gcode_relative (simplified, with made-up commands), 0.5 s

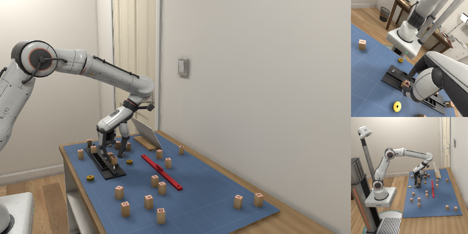R 479 173 67, 0 -1 -100, -100 -9 0, 16, tips 21 40 177, 21 91 178, 10 63 92, -14 59 82, -31 58 75. Base. Camera 286 -806 489, 41 87 -26, 91 -42 3

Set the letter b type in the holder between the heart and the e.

G91 G1 X14.4 Y-111.2 Z19.1 A-0.1 B-0.3 C21.2 S24.4
M100 (index) 0.8 1.6 0.0
M100 (middle) -0.6 -1.2 7.6
M100 (ring) 0.8 -2.4 7.6
M100 (little) 1.3 -1.2 4.9
